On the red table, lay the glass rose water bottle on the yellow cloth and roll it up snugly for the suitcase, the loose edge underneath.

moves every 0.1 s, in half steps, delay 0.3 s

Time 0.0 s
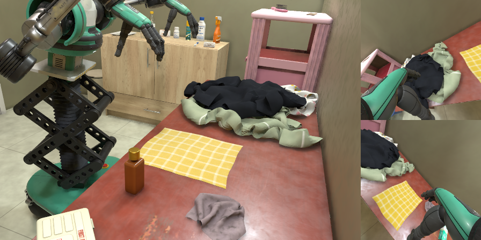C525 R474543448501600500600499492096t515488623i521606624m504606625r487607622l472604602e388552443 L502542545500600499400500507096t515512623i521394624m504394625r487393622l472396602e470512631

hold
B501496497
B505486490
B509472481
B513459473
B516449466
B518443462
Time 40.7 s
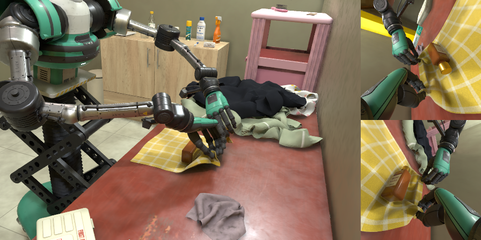C525 R529608427551583479554488583000t516542623i521557625m504556625r487552621l472553609e411569406 L542607460551583478522513597001t515459623i521443625m504442625r487447622l472445609e489550566

R463480511503498506500 L466480516503500506500
R442472517504498510500t500502499 L446470524504500510500
R432474518505498511500t500503499 L436472528504500513500
R430486514505498514500t500504499 L434484527505502514500t501497499i500504499m500501499
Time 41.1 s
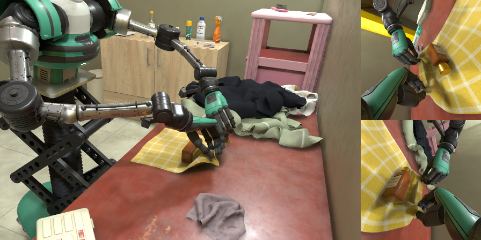C525 R526606428550584480554488584000t516542623i521557625m504556625r487552621l472553609e408568405 L540606461549584478522512597001t515458623i521443625m504442625r487447622l472445609e489549569

R435500510505498514500t500505499i499496499m500498499 L439500526505502514500t501495499i500505499e501488533
R442514506507498513500t500506498i499495499 L447516523507502513500t501495498i500506498m500502499
R449528502505500511500t500507498i500494498m500497499 L454530522505502511500t501494498
R458532499503500509500t500508497i500492497r500499500 L461536518503500509500t501494498i499508498r500501500l500501500
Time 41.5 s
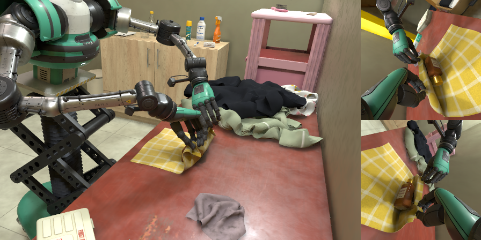C525 R512603431543589484553489584000t516543623i521558625m504556625r487551621l472553609e399564400 L526603466541589480522511597000t515457623i521443626m504443624r487447622l472445609e490546578

R463532502 L469534516i499508497
R470528501m500496498l500499500 L479526512
L491518508503500500500i499510496m500502499
hold
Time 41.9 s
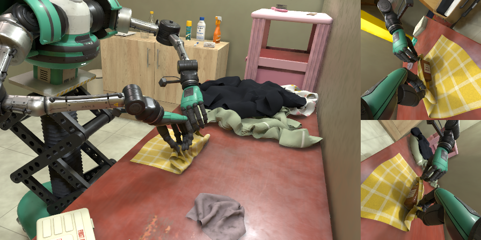C525 R503608432539591487554489584000t516545623i521559626m504556625r487551621l472553609e392562398 L517609470536591481522511597000t516454622i521440627m504443625r487448622l472446609e489548581

hold
L504502504
hold
hold
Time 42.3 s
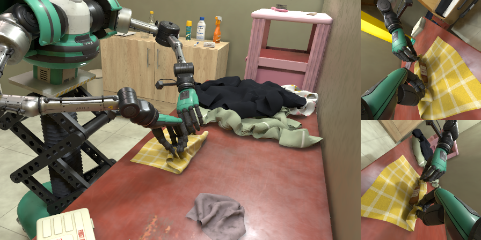C525 R501610433539591487554489584000t516545623i521560626m504555625r488551621l472552609e391562398 L515611470536592482522510597000t516454622i521440626m504443624r487448622l472446609e489548582

R496510493t500502499i500493498m500499499r500502500l500503500 L505504509t500500499i500508498m501501500r500498500l500498500
R493510487t500497501i500494499r500504500l500504500 L507504513t499505501i500506498r500496500l500496500
R489508486t499488501i500503499m500507500r500508500l500510500 L504500516t499515503i500495500m500494501r500489500l500489500
R485496490t499481501i500511499m500514500r500512500l500513500 L497492517t499520502i500487500m500487501r500485500l500485500
R475478494t500481501i500515500m500514501 L487478524i500487501r500490499l500489500
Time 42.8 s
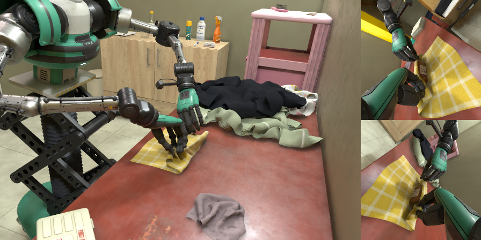C525 R501611431538592487554490584000t516544623i521558626m504555625r488552621l472554609e390562398 L516611472536592483522510597000t516455622i521444625m504444624r488447622l472445609e489548583

R468460498t500496501i500501501m500501501r500504500l500503500 L477462528r500492500l501492500
R481458507507516502500t500498500i500500501m500501500r500505500l500504500 L484458532500488506500i500497500
R503468514513536505500t500495500i500504500m500505500r500510500l500509500 L498468538500472514500
R522478520518552507500t500488500i500513500m500513500r500514500l500514500 L512476538501462518500
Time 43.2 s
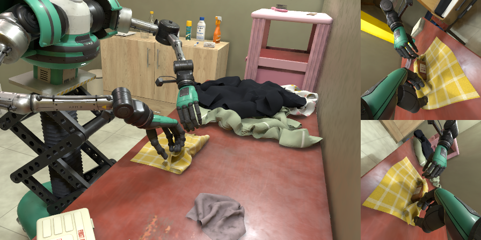C525 R496607430538592486554490584028t515525625i521569626m504568625r487563621l472566609e386557396 L514607476536591482522510597028t515474624i521432626m504431625r487433621l472430609e488546588

R532482525521558508500t500486500i500515500m500515500r500515500l501512500 L516482540500458520500
R536482526521562508500m500510500 L519482540500456520500e492492524
R536482523520562506500l500505500 L517484541500456520500
R536482523520562506500r500502500l500504500 L520480541500456520500
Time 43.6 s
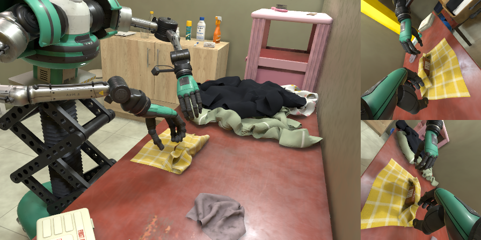C525 R499602434530595487578484561046t515517625i521578626m504578626r487577621l472579609e387558396 L515601484529595490497512599030t515475624i521431625m504431625r487430622l473428609e486545595

R536486523521562508500 L517482541500456520500
R539494529520560512500l500501500 L519482543501456518500
R542506532517558515500 L517484541502456520500
R544522538515554522500 L519484540501458521500
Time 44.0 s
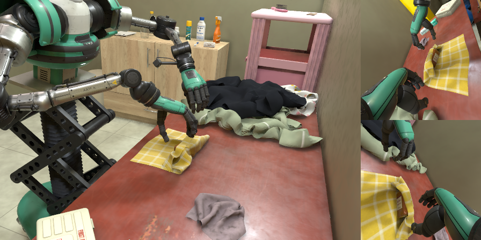C525 R506599439519598491597482518056t515512625i521582626m504582625r487583621l473585609e397569402 L518598493517599496464509593030t515475624i521431625m504431625r487430622l473428609e484544600

R546532542515550524500 L519484540500458520500
R532526533509532519500 L515488530501470513500
R514512517503514509500 L504494513500488506500
hold
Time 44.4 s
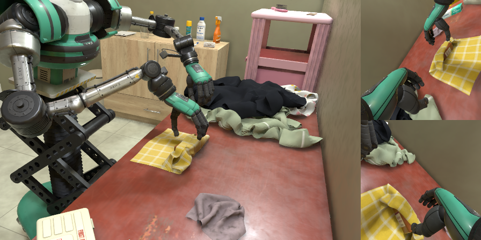C525 R514602446504600499597496478056t515512625i521582626m504582625r487583621l473585609e415578415 L522595502502600500437502577030t515475624i521431625m504431625r487430622l473428609e483543603

hold
hold
hold
hold
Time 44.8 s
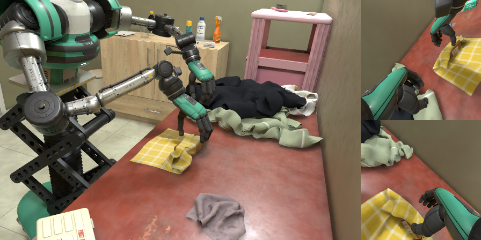C525 R516604448500600500596500472056t515512625i521582626m504582625r487583621l473585609e418579418 L522594504500600500432500574030t515475624i521431625m504431625r487430622l473428609e482542604

R499498501 L501500499
hold
L500500500
hold
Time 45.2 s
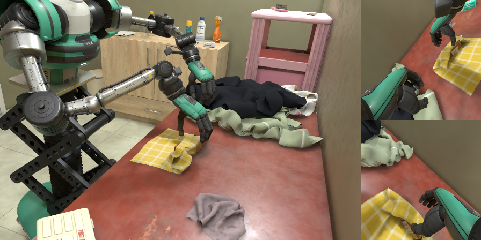C525 R516604448500600500596500472056t515512625i521582626m504582625r487583621l473585609e418579418 L522594504500600500433500574030t515475624i521431625m504431625r487430622l473428609e482543604

hold
R491514503
R484530507501500501500
R486542505
R494540503t500503500i500498500m500497500r500497500l500498500
R497526500500500503500t500508500i500492500m500491500r500492500l500492500
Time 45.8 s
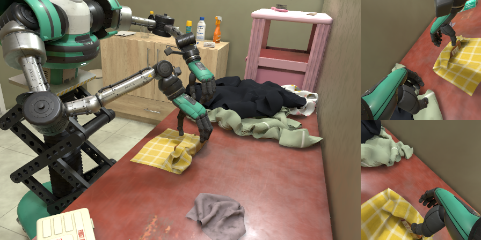C525 R515606449500600500596500472056t515512625i521582626m504582625r487583621l473585609e417580418 L523594504500600500433500574030t515475624i521431625m504431625r487430622l473428609e482543604

R497508500t500502500i500500499m500499500r500495500l500494500
Rt500507499i500497499m500498499r500495500l500494500
R499500501t500503500i500495500m500496500r500497500l500498500
Rt500506500i500492500m500491500r500493500l500494500
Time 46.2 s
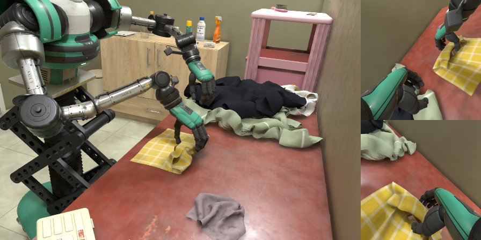C525 R513612449498600501596502472047t515516625i521578626m504577625r487578621l473580609e415581419 L522594504500600500433500574030t515475624i521431625m504431625r487430622l473428609e482543604

Rt500510500i500488500m500488500r500489500l500490500 L500500500
Rt500502500i500498500m501500500r500495500l500495500
Rt501508498i500495499m500500499r500497500l500496500
Rt501515497i499492498m500498499r500498500l500497500
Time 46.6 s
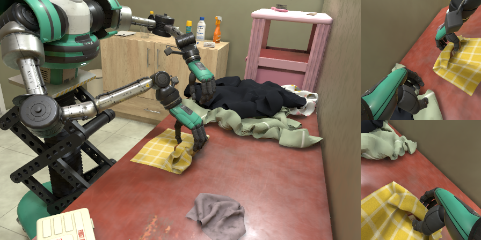C525 R513612449498600501596502472039t515519625i521574626m504571625r487572621l473574609e415581419 L522594504500600500433500574030t515475624i521431625m504431625r487430622l473428609e482543604

Rt501517496i499490498m500495499l500497500
Rt501516497
Ri500490498
hold
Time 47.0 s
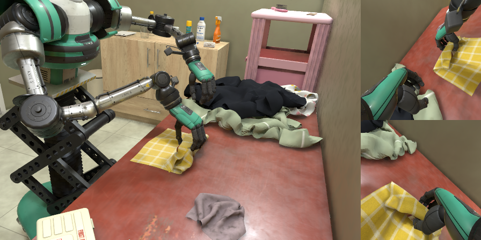C525 R513612449498600501596502472034t515522624i521573626m504570625r487567622l472567609e415581419 L523594504500600500433500574030t515475624i521431625m504431625r487430622l473428609e482543604

hold
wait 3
R499498499493498484500
R497498500488496470500e461504482
R500496500485494461500
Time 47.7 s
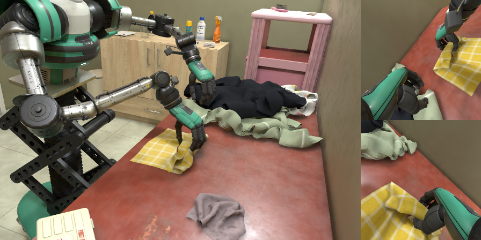C525 R513612449498600500596502472034t515522624i521572625m504570625r487567622l472567609e415581419 L523594504500600500433500574030t515475624i521431625m504431625r487430622l473428609e482543604

R503498497485494461500
R503500497487496460500
R501504499487496460500
R496506501487496460500
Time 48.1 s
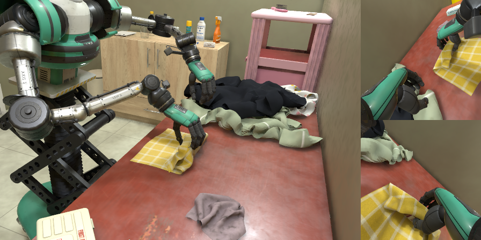C525 R514611449522597491594476477034t515522624i521572625m504570625r487567622l472567609e407583416 L522594504500600500433500574030t515475624i521431625m504431625r487430622l473428609e482543604

R491506503487498463500
R491506503t500511498i500493499m500498499r500500499l500502500
R494504503500500497500t500504500i500498500m500501500r500503499l500506500
R496500501507500516500t500493500i500506500m500508500r500511500l500513500
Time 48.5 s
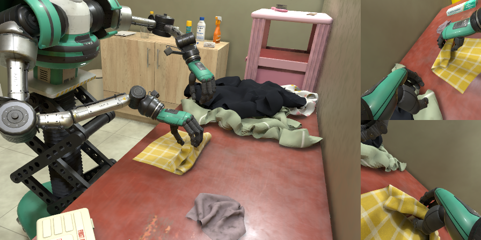C525 R515611449548586483584449482033t515523624i521572625m504570625r487567622l472567609e397586417 L522594504500600500433500574030t515475624i521431625m504431625r487430622l473428609e482543604

R491496503509500527500t500498500i500501500m500503500r500506500l500507500e526482484
R490490504512500536500t500492500i500505500m500507500r500508500l500508500 Le501492499
R486488505512500538500t500498500i500501500m500501500r500501500l500502500
R480484511512498538500t500493500i500506500m500506500r500506500l500507500
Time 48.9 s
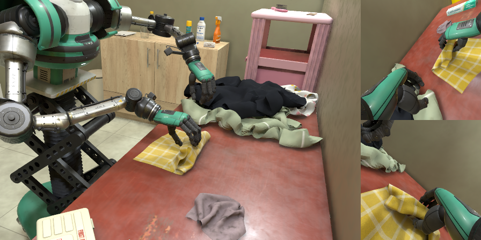C525 R513611449542590486588456481041t515519625i521576626m504575625r487576622l472577610e398585416 L523594504500600500433500574030t515475624i521431625m504431625r487430622l473428609e482543604

R471484514512498538500t500490500i500510500m500510500r500510500l500510499
R476482509513500537500t500489500i500511500m500511500r500512500l500511499
R484484507512502533500t500492500m500508500
R507484499507506521500
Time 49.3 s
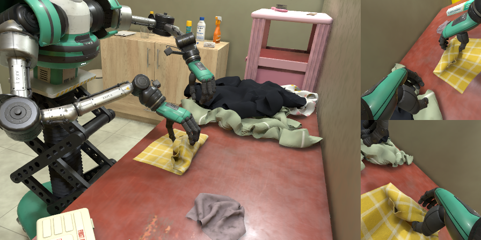C525 R508609452516599494596483479054t515512625i521582626m504581625r487582622l472585610e405581414 L522594504500600500433500574030t515475624i521431625m504431625r487430622l473428609e483542604

R529484489503512509500
R526488489
hold
hold
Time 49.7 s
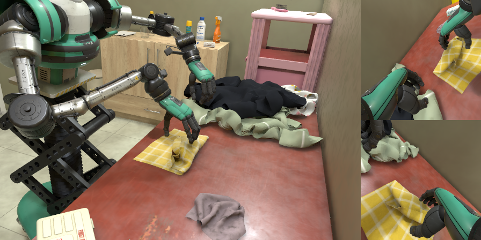C525 R508606452500600500597500474070t515505625i521589626m504589625r487590622l472591608e413580416 L522594504500600500433500574030t515475624i521431625m504431625r487430622l473428609e483542604

hold
hold
R482510493496502493500
R465520487495502486500
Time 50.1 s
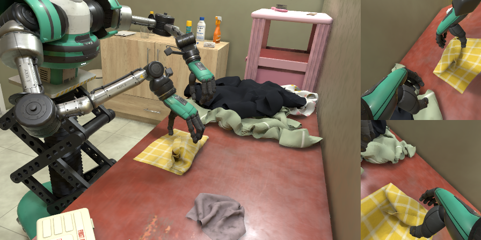C525 R509605451500600500596500473070t515504625i521589626m504589625r487590622l472591608e414580416 L522594504500600500433500574030t515475624i521431625m504431625r487430622l473428609e483542604

R459532486492500480500
R465534492492500480500
R477526500495500486500
R487512504497500491500
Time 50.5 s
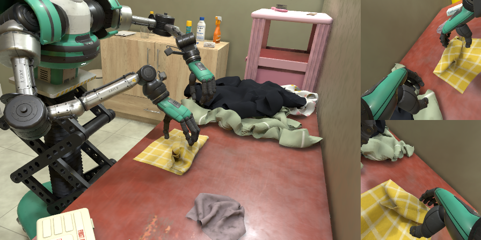C525 R504609449509600496596491472070t515504625i521589626m504589625r487590622l472591608e405581413 L523594504500600500433500574030t515475624i521431625m504431625r487430622l473428609e483542604

R486508505
R480506508m500498500
R476506509
R474506511
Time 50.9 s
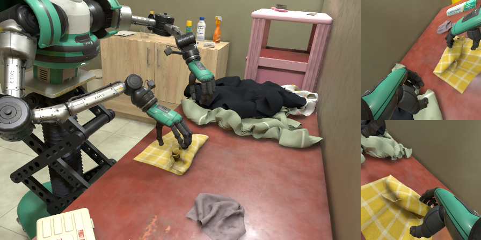C525 R501612449517598493594482473071t515504625i521590626m504591625r487590622l472591608e398581412 L523594504500600500433500574030t515475624i521431625m504431625r487430622l473428609e483542604

R476506509m500497501
R479502509501500504500e495494491
R486488505505500514500i499498500
R500474503508500523500m500496500
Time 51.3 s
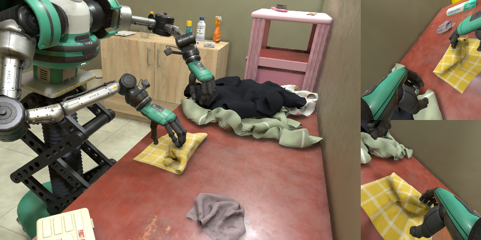C525 R496612451517598493594481473071t515504625i521590626m504591625r487590622l472591608e395581412 L522594504500600500433500574030t515475624i521431625m504431625r487430622l473428609e483542604

R530464499509500524500i500500499
R557466498508500520500i500501500m500501500
R572480497505498511500m500502500
R574492496
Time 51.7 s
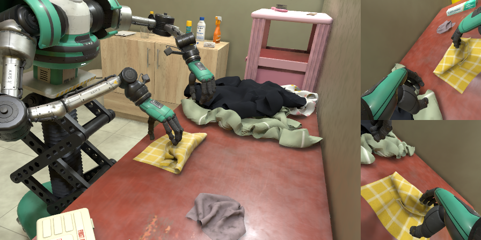C525 R496608452506600498596494472069t515504625i520588625m504587626r487590622l472591609e401580412 L522594504500600500433500574030t515475624i521431625m504431625r487430622l473428609e483542604

R548498495500500500500
hold
hold
hold
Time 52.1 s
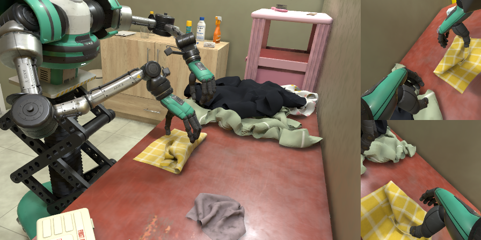C525 R509605451500600500596500472070t515504625i521590626m504589626r487590622l472591609e414580417 L523594504500600500433500574030t515475624i521431625m504431625r487430622l473428609e483542604

R500500500
hold
R500508500503500506500t500501500r500498500l500499500
R500522500505500514500t500506500i500498500m500498499
R500534500505500514500t500501500i501500500m500499500
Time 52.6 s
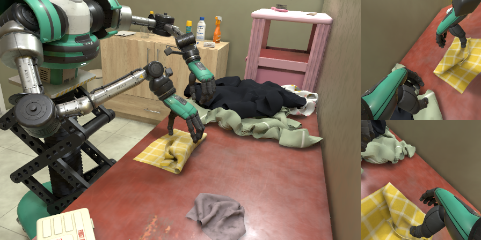C525 R509606451500600500596500472070t515504625i521590626m504589626r487590622l472591609e414580417 L522594504500600500433500574030t515475624i521431625m504431625r487430622l473428609e483542604

R500542500t500506500i500497500m500498500
R500536500501500504500t500501500i500499500m500498500r500498500l500496501
R501518499501500504500t500506500i500493500m500492500r500493500l500493501
R504502499503500503500t500503500i500490500m500495500r500490500
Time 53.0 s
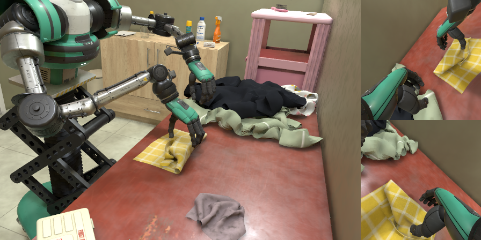C525 R509611451492600503596508472066t515507625i521589626m504588625r487588622l472590609e415581418 L523594504500600500433500574030t515475624i521431625m504431625r487430622l473428609e483542604

R503498500501500501500t500503500m500495500r500495500l500496500
R500498500t500503500m500495500r500496500l500496500
Rt500503500
Rt500508500i500494500m500492500r500495500l500492500
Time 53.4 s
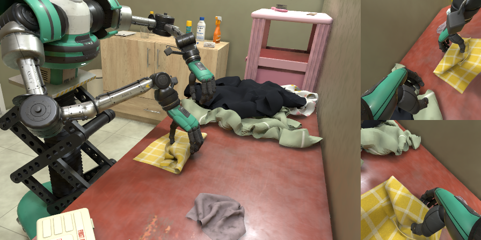C525 R510614451490599504596511472054t515512625i521580626m504582625r487580622l472583610e415581419 L523594504500600500433500574030t515475624i521431625m504431625r487430622l473428609e483542604

Rt500510500m500495500r500495500l500491500
Rm500495500r500495500l500497500
Rt500500499i500498499m500494499r500494500l500497500
hold
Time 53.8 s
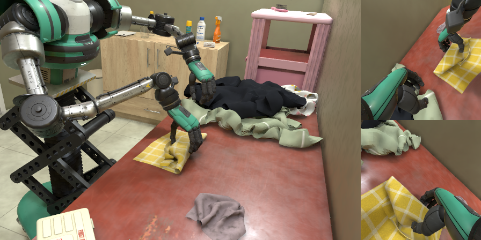C525 R509614451490599504596511472047t515515625i521577626m504576626r487576622l472577610e415581419 L523594504500600500433500574030t515475624i521431625m504431625r487430622l473428609e483542604

Rt500508499i500495499m500498499
Rt500515498i500493499m500498499
Rt501520498i500492499m500497499
R499498501496500493500t501519497
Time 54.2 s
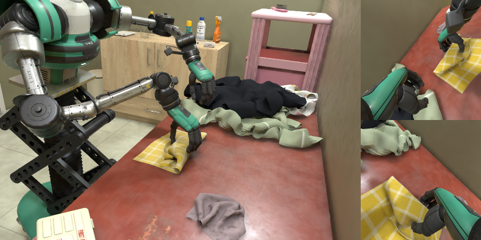C525 R510614451490599504596511472047t515512624i521576625m504573626r487570622l472572610e415581419 L523594504500600500433500574030t515475624i521431625m504431625r487430622l473428609e483542604

R496496501491500479500i500491499
R491494503487500469500
R491494503487500466500
R494496503487500466500
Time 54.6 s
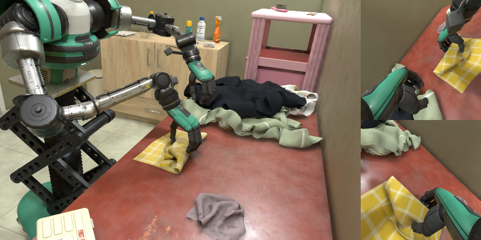C525 R510614451494600502596507472046t516514625i521576625m504574626r487572622l472572610e413582418 L523594504500600500433500574030t515475624i521431625m504431625r487430622l473428609e483542604

R494498503485500464500l500499500e459506489
R494500503485500464500r501496499
R494500503487500466500
R496502501487500466500
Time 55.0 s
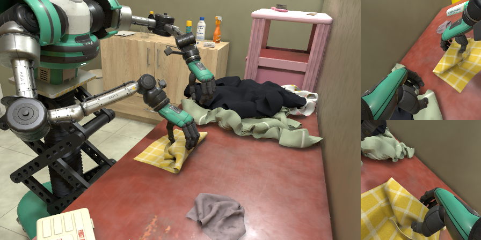C525 R509613451518598492594481473046t516515624i521576626m504575626r487572622l472572610e404584416 L522594504500600500433500574030t515475624i521431625m504431625r487430622l473428609e483542604

R494504503485500464500
R493504501485500464500
R493506501487500463500
R491508503485502464500e469512513
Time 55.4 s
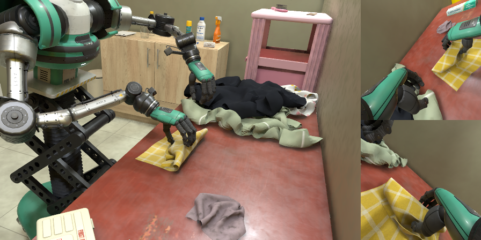C525 R509613451542589482586455477046t516514624i521576626m504575626r488572622l472571610e396586416 L522594504500600500433500574030t515475624i521431625m504431625r487430622l473428609e483542604

R487508504485502464500
R490508504489500474500t500516498i500492499r500497499l500501500
R491506503496500490500t499510499i500496499m500500499r500502499l500505500
R494502500504500507500t499501500i500503500m500505500r500508499l500511500
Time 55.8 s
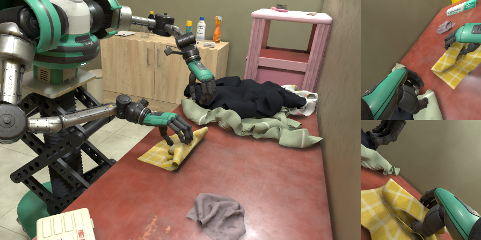C525 R507612452563573473572432482046t516514624i521576626m504575626r488572622l472571610e389588419 L522594504500600500433500574030t515475624i521431625m504431625r487430622l473428609e483542604

R493498501511500523500t499494500i500507500m500509500r500512500l501514500
R489494505512500533500t499496500i500504500m500506500r500508500l501508499
R484490507513500537500t499491500i500508500m500508500r500508500l500508499
R481486507516500537500t500494500i500507500r500505500l500503500
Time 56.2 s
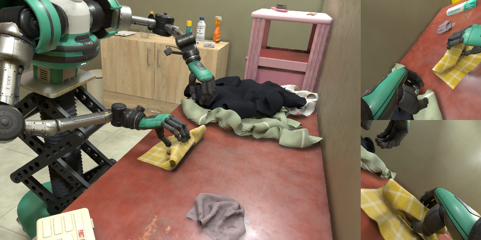C525 R506613452566570473569429483048t516516624i521579626m504578625r488577621l472579610e388588419 L523594504500600500433500574030t515475624i521431625m504431625r487430622l473428609e483542604

R481482507516500537500r500504500
R483480508513500537500i500501500l500501500
R483482508513500537500i500499500
R490480507515500533500t500503500i500496500m500497500r500497500l500499500e538490494
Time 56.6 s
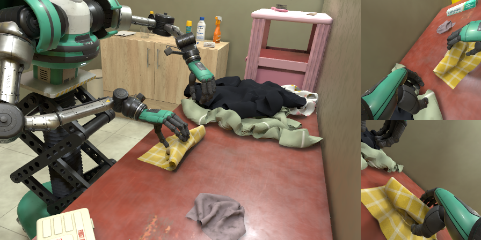C525 R502612454545587482584451477066t515507624i521589626m504587626r488587622l472589609e391586416 L522594504500600500433500574030t515475624i521431625m504431625r487430622l473428609e483542604

R503476500509500524500i500496500
R514474495508500520500t500501500i500501500m501500500r500496500l500496500
R517478492509500521500t500506500i500498500m500498500r500495500l500496500
R517482492509500524500t500501500m500499500r500501500l500501500
